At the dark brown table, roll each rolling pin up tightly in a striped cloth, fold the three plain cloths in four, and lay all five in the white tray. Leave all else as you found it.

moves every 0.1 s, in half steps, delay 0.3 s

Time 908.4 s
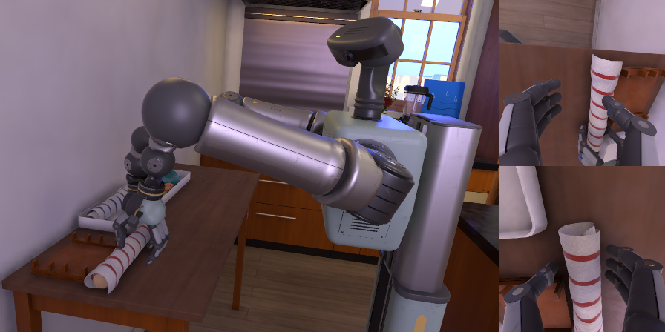C516 R430630489499600500599501486074t500454645i523545647m500545646r477544647e491531525 L443613442479598503403479514062t500541645i523460647m500461647r477461647e479517374

hold
R504498501t500504500i500497500m500496500r500497500
R506496499500502500500t500507500i500493500m500493500r500493500
Rt500511500i500490500m500490500r500490500
R506496501500502500500t500512500i500489500m500488500r500488500
R506496501t500512500i500488500m500488500r500488500
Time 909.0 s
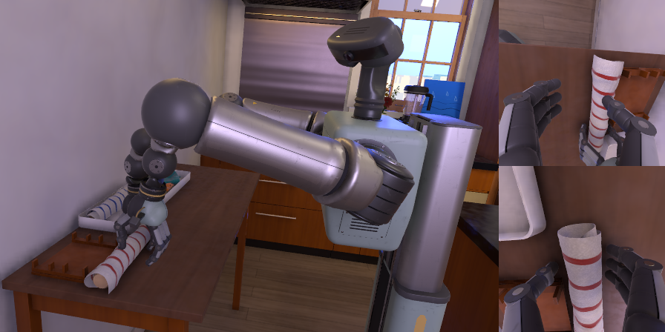C516 R430630489500600500599501485071t500455645i523544647m500543646r477543647e491531524 L444613442479598503403479514062t500541645i523460647m500461647r477461647e479518374

Rt500512500i500488500m500488500r500488500
Rt500502500i500499500m500499500r500499500
Rt500506499i500497499m500497500r500496499
Rt500512497i500495499m500495499r500494499
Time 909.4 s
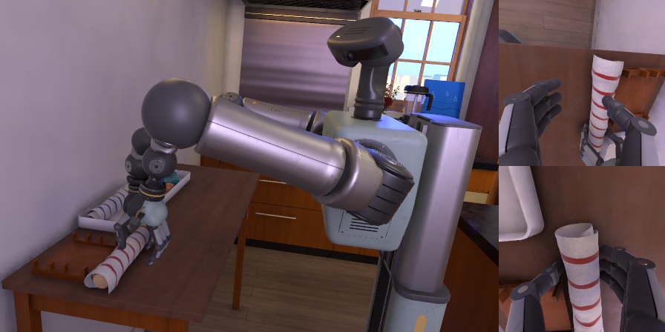C516 R430629489500600500599500484046t500467645i523531647m500530646r477530647e491531525 L444613442479598503403479514062t500541645i523460647m500461647r477461647e479518374

Rt500513497m500493499r500492499
Ri500494499
hold
hold
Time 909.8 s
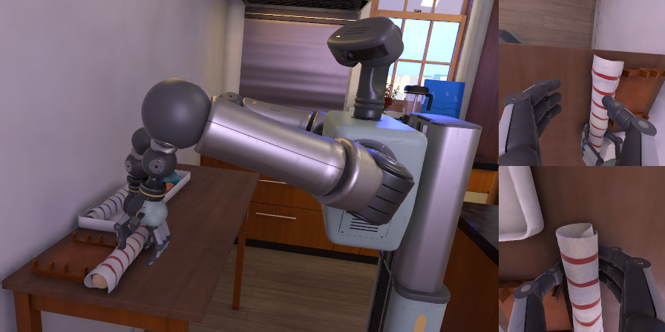C516 R430630489500600500599500484042t500469645i523528647m500529647r477529647e491531525 L444613442479598503403479514062t500541645i523460647m500461647r477461647e479518374

Rt500502500i500499500m500499500r500498499
Rt500506499i500497500m500497500r500496499
Rt500510497i500495499m500495499r500493498
Rt500513496i500493498m500493498r500492498
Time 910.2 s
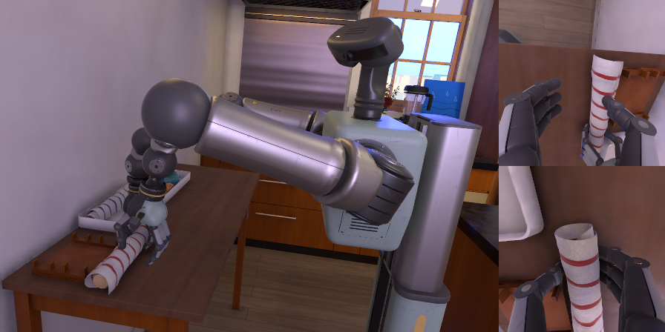C516 R430630489500600500599500484042t500469645i523528647m500529647r477529647e491531525 L444613442479598503403479514062t500541645i523460647m500461647r477461647e479517374

hold
Rt500512497m500494499
Ri500494499
L504498499
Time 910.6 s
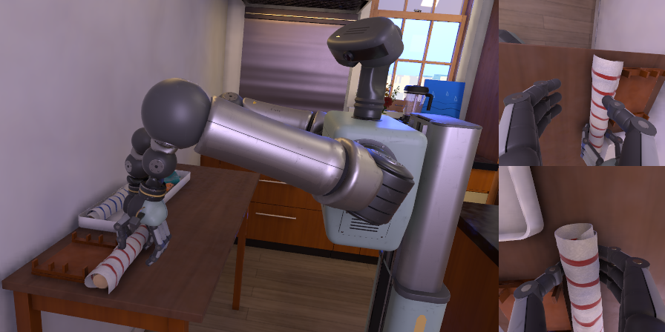C516 R430630489500600500599500484042t500469645i523527646m500528646r477529647e491531525 L444613442479598503403479514062t500541645i523460647m500461647r477461647e479517374

R506496501 L508500499
R508496499 L512500500500500502500
R508496499 L514500498
R510498499 L514500498502500502500
R514498498 L514500498
R516498498 L514500498500500502500
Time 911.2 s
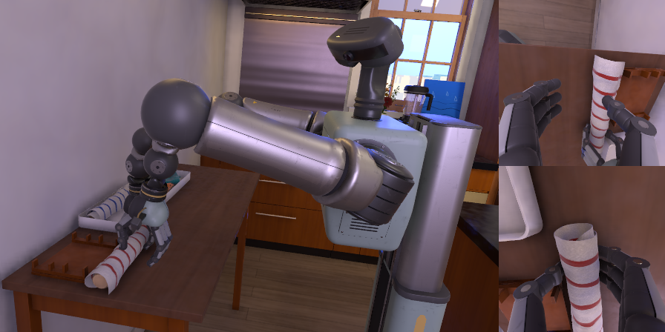C516 R431629489500600500599500484042t500469645i523528647m500528647r477529647e491531526 L445613442479598503403478514062t500541645i523460647m500461647r477461647e479518373

R520496499 L512500498
R524496499 L512500500500500502500
R527498498 L514500500
R527498498 L514500498500500502500
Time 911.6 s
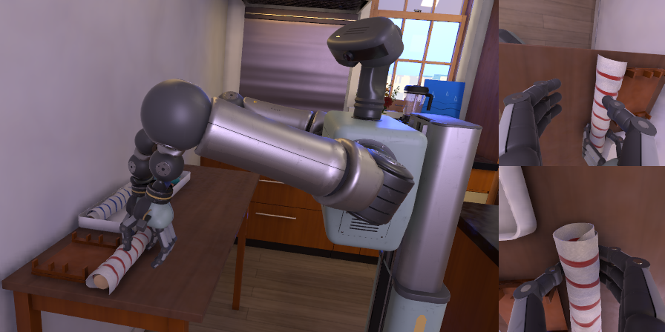C516 R433630488500600500599501484041t500469645i523528647m500528647r477528647e491530528 L448613441477597503404477514062t500541645i523460647m500461647r477461647e480518372

R527496496 L514500498
R527496496498498500500 L514498498502500502500
R525498497 L512498498
R524498499 L514500498500500502500
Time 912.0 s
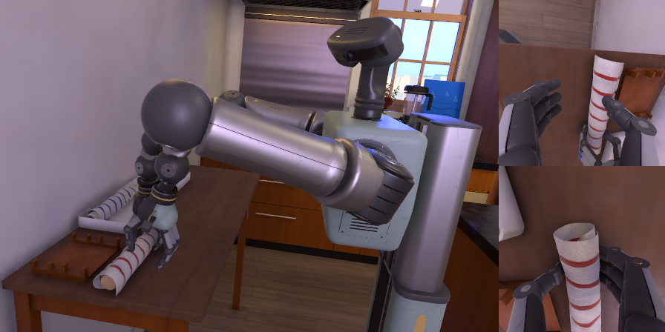C516 R439629487499600500599501484041t500469645i523528647m500528647r477528647e493530532 L450614441476597503404476514062t500541645i523460647m500461647r477461647e480518371

R520498499500498498500 L514500500
R516498498 L512500500500500502500
R514498498500498500500 L512500498e502494502
R512498500e500494498 L515500496500500502500
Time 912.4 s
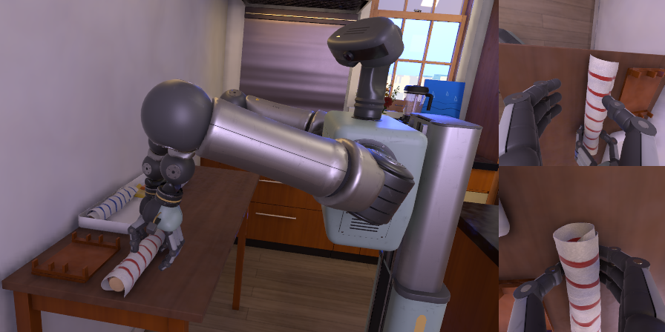C516 R443629487500600500599500485041t500469645i523528647m500528647r477528647e493529535 L453614440475597504404475514062t500541645i523460647m500461647r477461647e480518370

R510496499500496500500 L514500498
R508496499 L514500500502500502500
L508500499
hold
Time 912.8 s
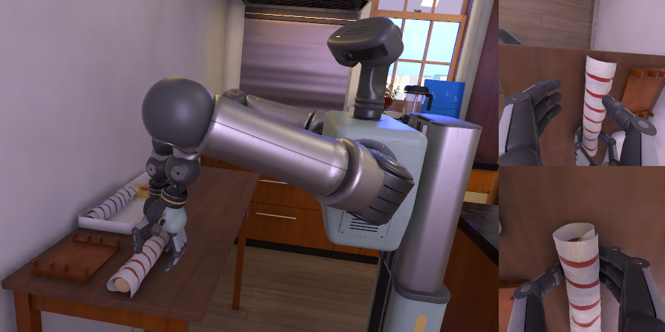C516 R446629487500600500599500486041t500469645i523528647m500528647r477528647e494528535 L455614440474596504405473514062t500541645i523460647m500461647r477461647e480516370

R502498500
hold
hold
hold
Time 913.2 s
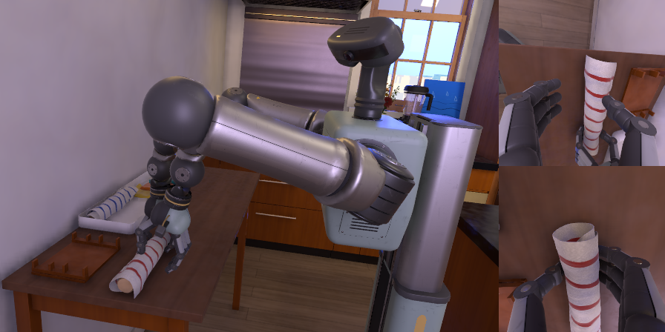C516 R446629486500600500599500487041t500469645i523528647m500528647r477528647e494528535 L456615439473596504405472514062t500541645i523460647m500461647r477461647e481517369

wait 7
L502500500500500502500
Rt500509498i500497499m500497499r500497499 L494502501501500508500t500502500i500499500m500498500r500498500
Rt500496500i500508500m500508500r500508500 L483506504500500512500
Rt500483500i500519500m500519500r500519500 L479508503502500514500r500499500
R502498500500502500500t500479500i500521500m500521500r500521500 L481510504502500514500
L482510502502500512500
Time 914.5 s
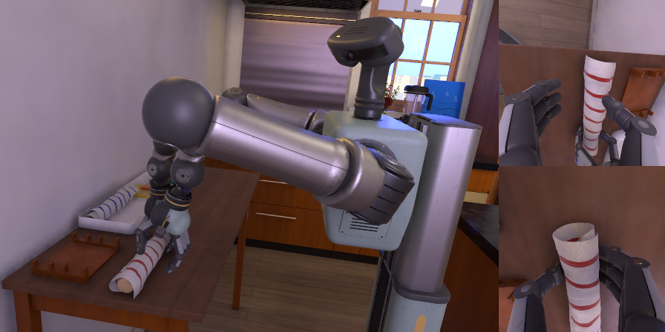C516 R446629486500600500599500487042t500469645i523528647m500528647r477528647e494528535 L455615440469595505406469514064t500542645i523460647m500460647r477460647e480517370

L481510504501500510500
L483512504501500506500
Ri500501500m500501500 L485514504501500504500
L486516500
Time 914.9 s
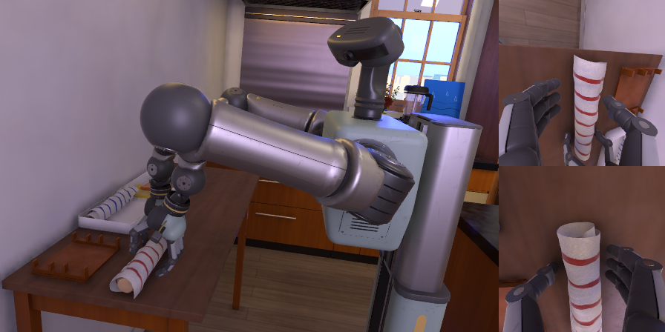C516 R446629486500600500599500486080t500451645i523548647m500549647r477548647e494528535 L449618440460592506409460513066t500543645i523459646m500459647r477459647e479520371

L488518500
L490516503
R502498500 L490512503
R500498500 L490508503
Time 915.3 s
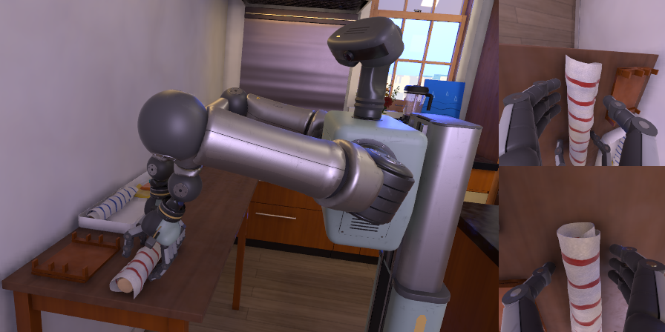C516 R446629486500600500599500486084t500449645i523550647m500550647r477550647e494528535 L446621441458591506410458513066t500543645i523459646m500459647r477459647e478523371

L490504503
R500498502 L490500503
R498496502 L492500503
L494498501
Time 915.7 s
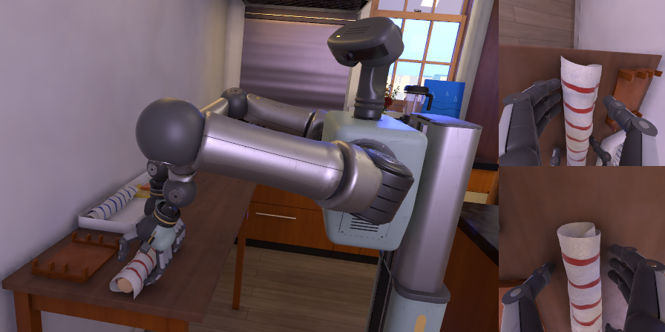C516 R446629486500600500599500486084t500449645i523550647m500550647r477550647e494528535 L443624441458591506410457513066t500543645i523459646m500459647r477459647e477525372

hold
hold
hold
R500498500 L500498500
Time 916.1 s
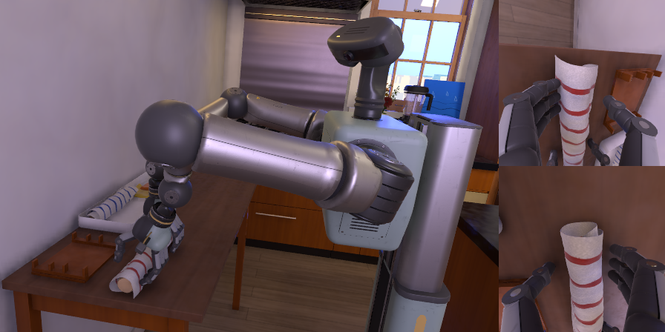C516 R445629486500600500599500486084t500449645i523550647m500550647r477550647e494528535 L441624442458591506410458513066t500543645i523459646m500459647r477459647e477525372

L498500502
R498500502500502500500
R498500502 L498500500
R500498502 L498500500
R500498500 L498500502
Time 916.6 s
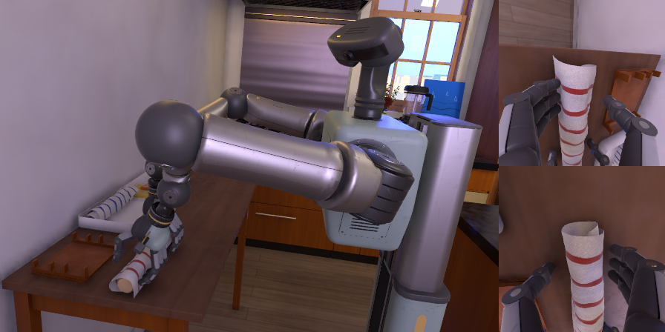C516 R445629487500600500599500486084t500449645i523550647m500550647r477550647e494528534 L440625442458591506410458513066t500543645i523459646m500459647r477459647e477525372

R498498502 L496498501
R498498502 L496498501
R498498502 L496500501
R498498500 L496500501
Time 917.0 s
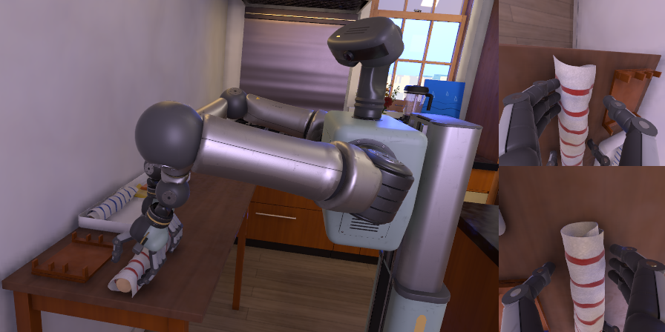C516 R444629487500600500599500486084t500449645i523550647m500550647r477550647e493528534 L439625442458591506410458513066t500543645i523459646m500459647r477459647e477525372

R498498500 L498498502
L498498502
R500500502 L496500501
R498500502 L496500501
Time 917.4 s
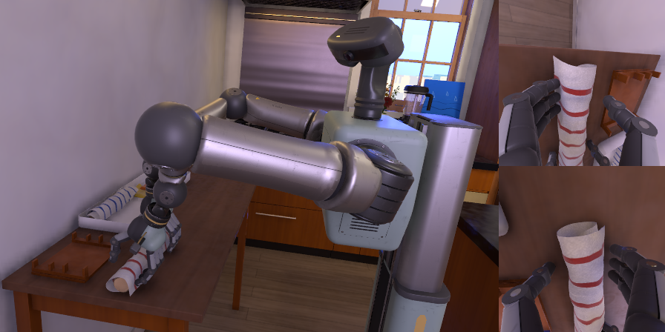C516 R443629487500600500599500485084t500449645i523550647m500550647r477550647e493528533 L438625442458591506410458513066t500543645i523459646m500459647r477459647e477526372

R498498500 L494500501
R498498500 L496500501
hold
hold
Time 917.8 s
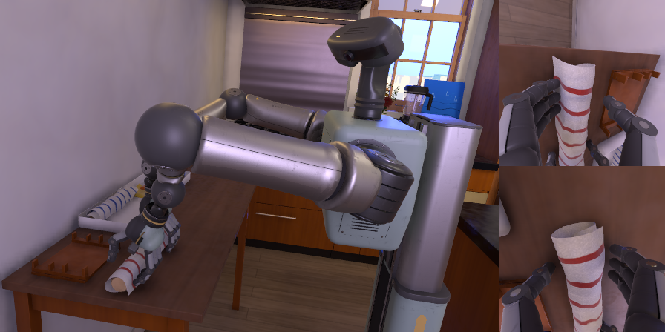C516 R442629487500600500599500485084t500449645i523550647m500550647r477550647e493529533 L436625442458591506410458513066t500543645i523459646m500459647r477459647e477526373

L502498500
hold
hold
hold
L500500500
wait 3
